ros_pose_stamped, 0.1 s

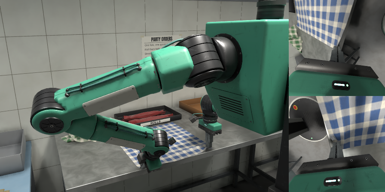R 366 -95 19, 0 0 -100, 100 -6 0, 2. L 362 263 23, 63 -5 -78, -78 4 -63, 2. Base. Camera -421 677 567, 85 -46 -27, -48 -87 -3
right_pose: {position: {x: 0.3660, y: -0.0951, z: 0.0194}, orientation: {x: 0.727, y: 0.686, z: -0.002, w: 0.002}}
right_gripper: {position: 0.0018}
left_pose: {position: {x: 0.3624, y: 0.2633, z: 0.0227}, orientation: {x: -0.648, y: 0.685, z: -0.247, w: 0.223}}
left_gripper: {position: 0.0019}
base: {forward: 0.0000, left: 0.0000, turn_left: 0.000}

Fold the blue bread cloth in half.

right_pose: {position: {x: 0.3671, y: -0.0949, z: 0.0396}, orientation: {x: 0.727, y: 0.687, z: -0.002, w: 0.002}}
right_gripper: {position: 0.0037}
left_pose: {position: {x: 0.3646, y: 0.2636, z: 0.0463}, orientation: {x: -0.655, y: 0.693, z: -0.225, w: 0.203}}
left_gripper: {position: 0.0039}
base: {forward: 0.0001, left: 0.0000, turn_left: 0.000}
